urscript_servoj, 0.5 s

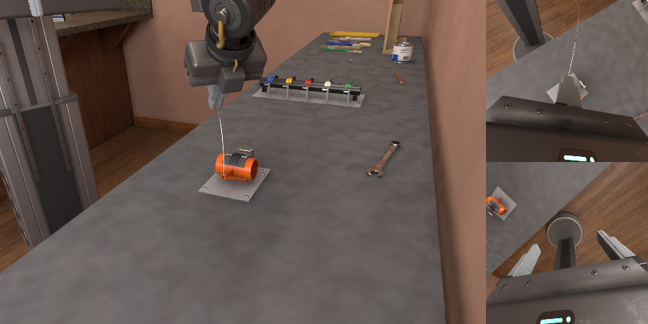R joints 113 19 -86 133 -83 24 -154, 369 -118 313, 0 0 -100, 0 -100 0, 110. L joints 105 -1 -140 80 -68 54 -43, 456 163 154, -56 21 -80, 35 94 -1, 0. Torso joints 815. Camera 954 -212 354, -67 59 -45, 66 75 -2
servoj([1.9764, 0.3360, -1.5077, 2.3268, -1.4407, 0.4113, -2.6811]) # right
rq_move(0) # right
servoj([1.8269, -0.0260, -2.4405, 1.3942, -1.1835, 0.9367, -0.7443]) # left
rq_move(255) # left
set_torso([0.815])

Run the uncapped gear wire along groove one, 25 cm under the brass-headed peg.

servoj([1.9732, 0.3359, -1.5096, 2.3273, -1.4402, 0.4073, -2.6813]) # right
servoj([1.8499, -0.1197, -2.5153, 1.4573, -1.2063, 0.8099, -1.0293]) # left
set_torso([0.816])
